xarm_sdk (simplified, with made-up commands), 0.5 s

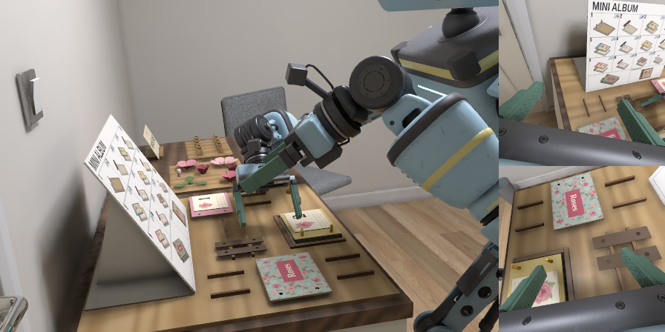R 525 25 64, -8 69 -72, 99 10 0, 110. L 557 310 257, 77 -27 -58, -34 -94 -1, 110. Base. Camera 604 1015 482, -4 -96 -29, -100 6 -7
right.set_servo_cartesian([525.0, 24.8, 63.6, -179.6, -44.3, 95.7])
right.set_gripper_position(850)
left.set_servo_cartesian([556.6, 310.1, 257.2, -179.3, -54.7, -20.3])
left.set_gripper_position(850)
base.move(0.0, 0.0, 0.0)

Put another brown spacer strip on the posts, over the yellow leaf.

right.set_servo_cartesian([595.8, 40.4, 60.9, -179.6, -44.3, 95.2])
left.set_servo_cartesian([556.4, 310.0, 257.3, -179.4, -54.7, -20.3])
base.move(-0.2, -0.1, 0.0)
